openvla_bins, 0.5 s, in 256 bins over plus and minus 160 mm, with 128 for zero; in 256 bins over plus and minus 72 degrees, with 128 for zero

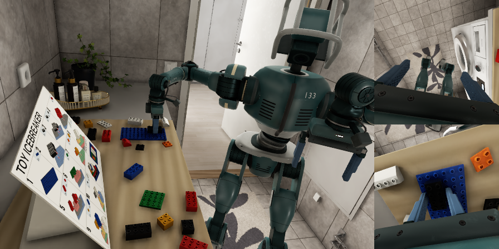R -141 15 1090, -12 88 45, 17 47 -87, 39. L 333 110 620, -12 88 45, -94 -24 23, 110. Base. Camera 562, 12 -88 -45

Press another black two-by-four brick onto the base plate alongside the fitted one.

132 115 88 126 138 133 180 128 128 128 128 128 128 255 128 128 128
